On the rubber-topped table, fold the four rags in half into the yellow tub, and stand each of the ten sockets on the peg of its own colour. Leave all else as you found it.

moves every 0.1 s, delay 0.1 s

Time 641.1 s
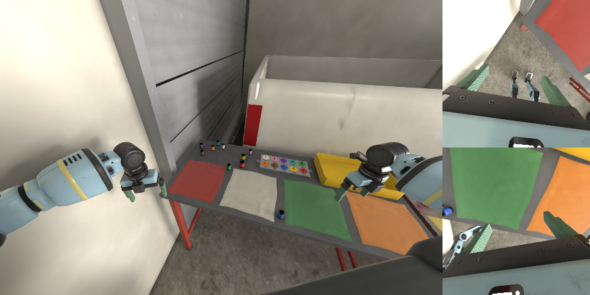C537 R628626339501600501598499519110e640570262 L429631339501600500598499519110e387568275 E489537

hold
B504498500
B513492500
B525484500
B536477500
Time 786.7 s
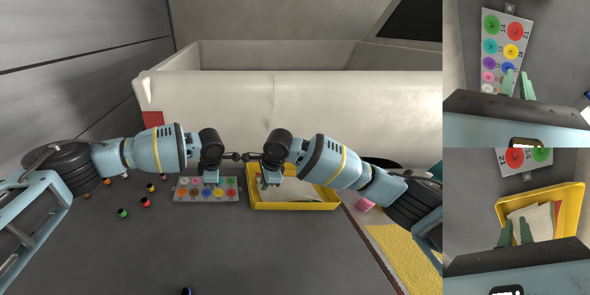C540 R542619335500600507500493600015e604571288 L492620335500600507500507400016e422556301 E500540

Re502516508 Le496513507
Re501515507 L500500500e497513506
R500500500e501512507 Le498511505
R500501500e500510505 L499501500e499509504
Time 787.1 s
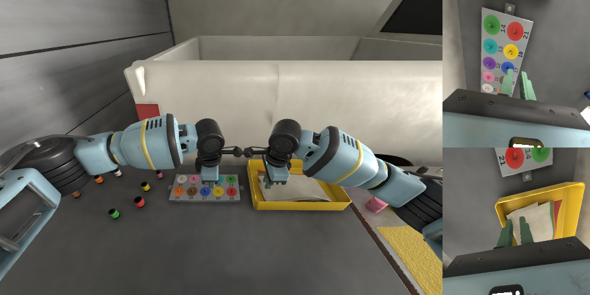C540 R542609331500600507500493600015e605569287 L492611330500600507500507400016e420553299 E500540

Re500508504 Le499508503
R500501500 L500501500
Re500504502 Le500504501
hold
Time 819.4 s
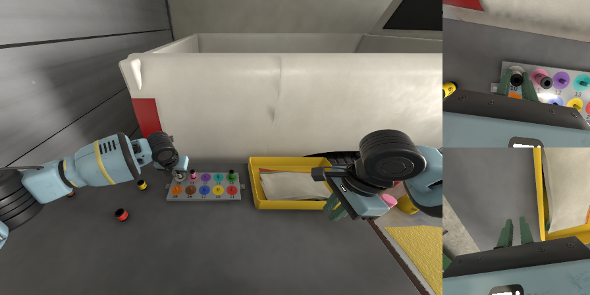C540 R575599299500600500500500600015e637558255 L457624351504595530599499490027e396564286 E500540

hold
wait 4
L500496500
L500490500e499492501
L500482500e498488501
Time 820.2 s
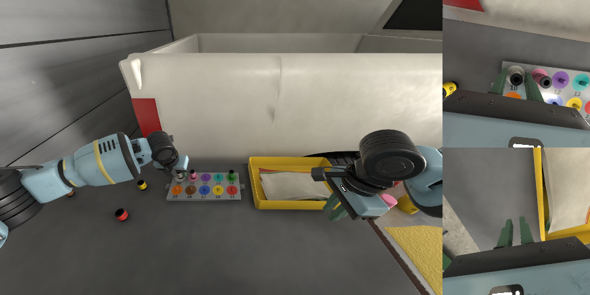C540 R575599299500600500500500600015e637558255 L457623351504595530599499490036e396564286 E500540

L498476500e497488501
L487477502500498500500e491488497
L474481505500495500500
L461488507500493500500
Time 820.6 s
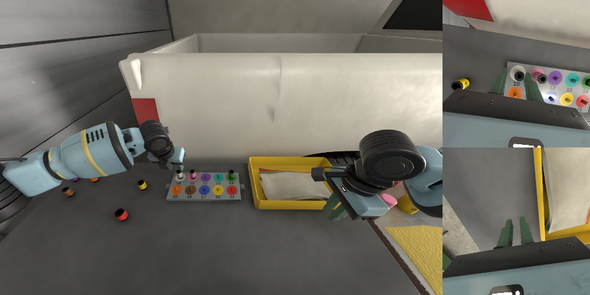C540 R575599299500600500500500600015e637558255 L453613352503595531600499492036e394558286 E500540

L451496508500491500500
L447500509500490500500
L447500509500490500500
L447500509500490500500e484495487
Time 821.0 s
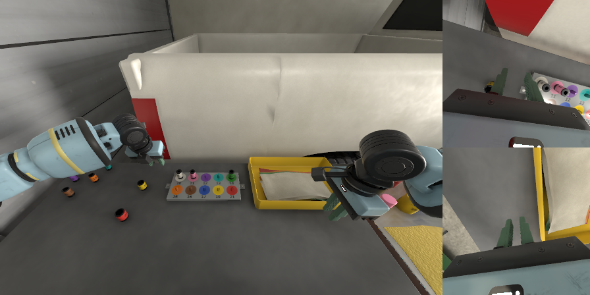C540 R575599299500600500500500600015e637558255 L432611356499595531600499506036e385557280 E500540

L447500509500490500500e486494488
L447500509500491500500
L448501509500491500500
L449502509500490500500
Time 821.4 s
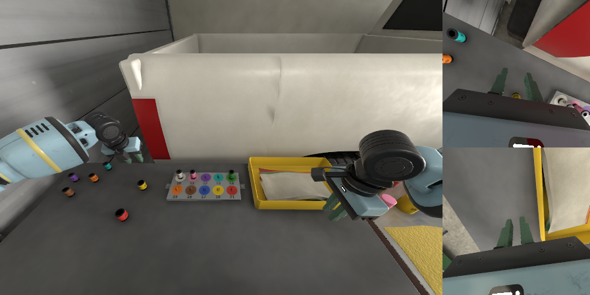C540 R575600299500600500500500600015e637558255 L408612360495595530598499521036e379556275 E500540

L451503508500491500500
L452505508500492501500
L454506508500493501500e500499501
L458507507500494500500e501499502
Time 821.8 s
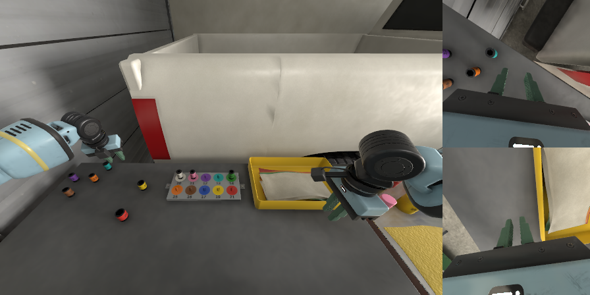C540 R575600299500600500500500600015e637558255 L387613364490595529594500533036e377556273 E500540

L461506507500495500500e504501504
L471505505500496500500e504501503
L483504503501497500500
L493502501
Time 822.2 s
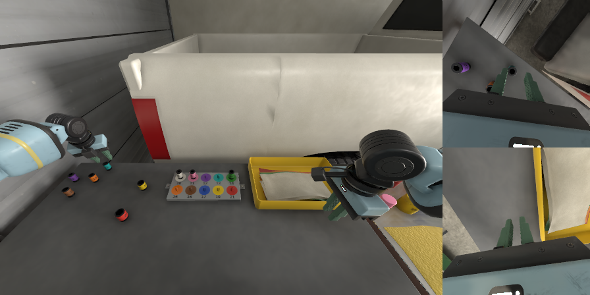C540 R575599299500600500500500600015e637558255 L372616366488595528592499540036e378556274 E500540

L498500501
hold
hold
hold
L499504500
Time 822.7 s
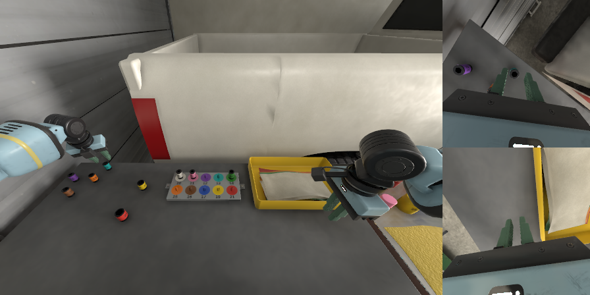C540 R575599299500600500500500600015e637558255 L370616366488595529591499541036e378556274 E500540

L499508500
L499514501
L499518501
L499519500
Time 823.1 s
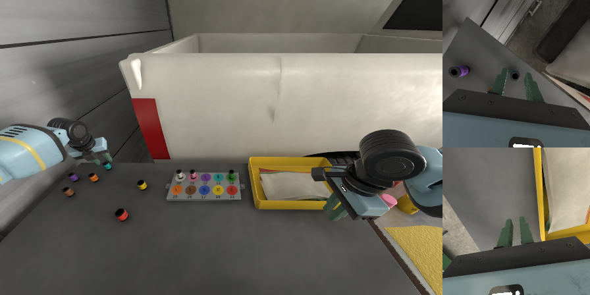C540 R575599299500600500500500600015e637558255 L370620367488595529591499540036e379558275 E500540

L499516500
L500513500
L500508501
L500504500
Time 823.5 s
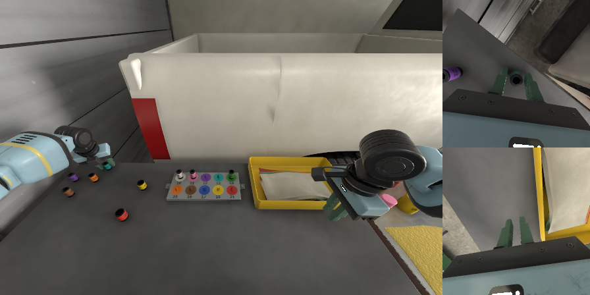C540 R575599299500600500500500600015e637558255 L370627367488595529591499541036e380561275 E500540

hold
hold
hold
L500500500500500500492
hold
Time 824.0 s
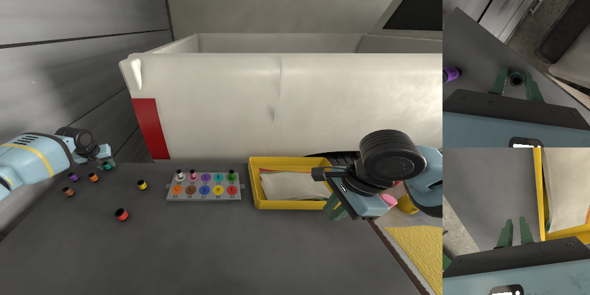C540 R575599299500600500500500600015e637558255 L370628367488595529591499541036e380562275 E500540

L500500500500500500492
L500500500500500500492
L500500500500500500492
hold
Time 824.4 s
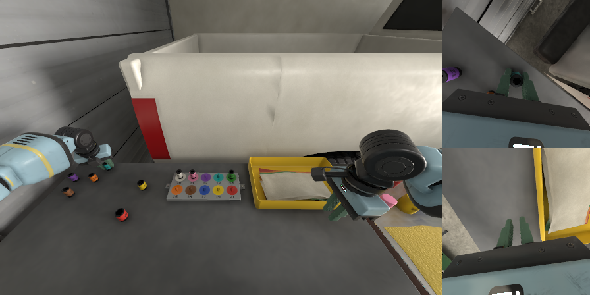C540 R575599299500600500500500600015e637558255 L370628367488595529591499541023e380562275 E500540

hold
L500500500500500500492
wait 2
L500495500
L500489500
L499480500
L500472500
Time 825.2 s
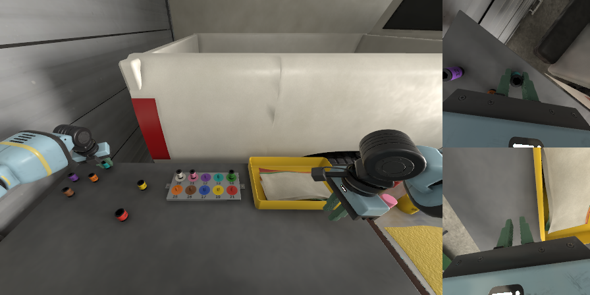C540 R575599299500600500500500600015e637558255 L370624366488595528591499541023e380561275 E500540

L503468500
L508469499
L524478497499504500500e496488498
L541487496500507500500e497493499
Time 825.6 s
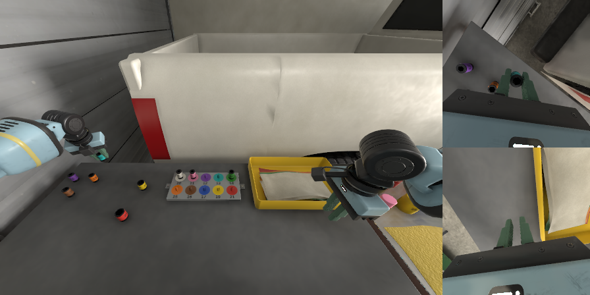C540 R575599299500600500500500600015e637558255 L371613366488595529591499541023e378556274 E500540

L549495494500508501500e499498499
L550498494500509500500e501500501
L551500494500509500500e504500505
L551500494500508500500
